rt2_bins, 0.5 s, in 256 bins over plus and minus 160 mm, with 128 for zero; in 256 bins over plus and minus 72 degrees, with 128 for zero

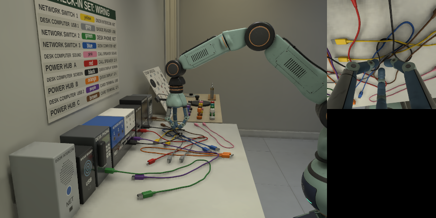R 549 -110 50, -1 0 -100, -68 -73 0, 14, tips 0 -15 145, 13 8 144, -13 8 144. Base. Camera 393 1000 381, 18 -96 -22, -98 -19 -1

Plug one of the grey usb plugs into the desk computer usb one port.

0 129 127 116 128 128 129 216 128 126 129 130 129 129 126 129 129 128 128 128
